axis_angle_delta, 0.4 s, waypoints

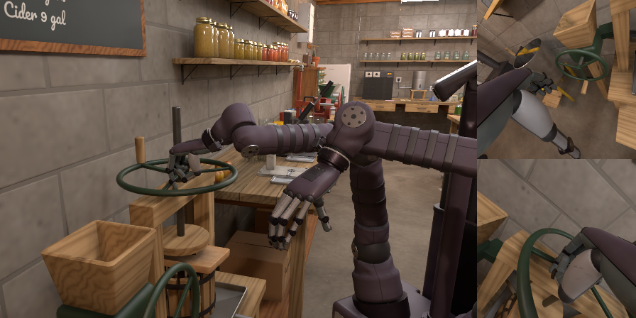R 639 -358 460, 22 -19 -96, 72 -63 29, 0, tips 22 47 89, 15 46 142, 6 35 80, -9 32 70, -22 31 63. L 489 1 442, 0 0 -100, -100 0 0, 114, tips 15 24 137, 21 -109 141, 4 -109 141, -13 -110 136, -28 -111 118. Camera 926 563 776, -44 -86 -24, -89 46 0

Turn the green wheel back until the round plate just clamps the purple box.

right position: -2.9 2.8 6.7; rotation: 0.69 -0.25 0.68 0.7; thumb: 0.0 0.0 0.0; index: -0.1 0.3 0.1; middle: 0.0 0.0 0.0; ring: 0.0 0.0 0.0; little: 0.0 0.0 0.0
left position: 0.0 0.0 0.0; rotation: 0.45 -0.89 -0.05 0.1
